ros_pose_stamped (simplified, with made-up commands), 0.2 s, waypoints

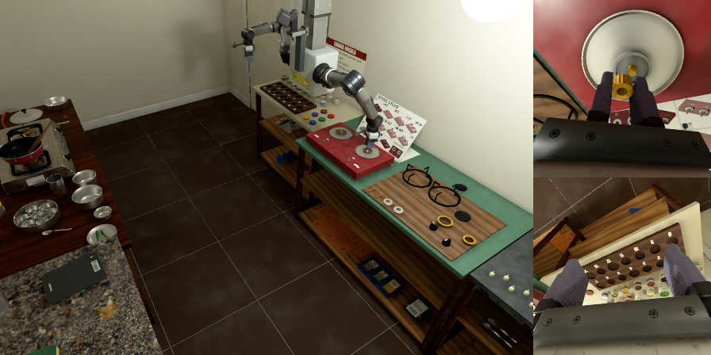R 200 -531 1139, 0 0 -100, -29 -96 0, 94. L -25 584 921, 0 0 -100, -44 -90 0, 24. Base. Camera 1432 1868 2165, -39 -67 -63, -86 50 -1
right_pose: {position: {x: 0.1999, y: -0.5315, z: 1.1388}, orientation: {x: -0.989, y: 0.147, z: -0.001, w: 0.000}}
right_gripper: {position: 0.0940}
left_pose: {position: {x: -0.0250, y: 0.5845, z: 0.9213}, orientation: {x: 0.974, y: -0.226, z: 0.002, w: 0.002}}
left_gripper: {position: 0.0240}
base: {forward: 0.0000, left: 0.0000, turn_left: 0.000}

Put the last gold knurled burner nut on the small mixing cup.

right_pose: {position: {x: 0.1992, y: -0.5296, z: 1.1379}, orientation: {x: -0.990, y: 0.143, z: 0.000, w: 0.001}}
left_pose: {position: {x: -0.0258, y: 0.5866, z: 0.9223}, orientation: {x: 0.974, y: -0.226, z: 0.001, w: 0.002}}
left_gripper: {position: 0.0191}
base: {forward: 0.0009, left: -0.0204, turn_left: 0.010}
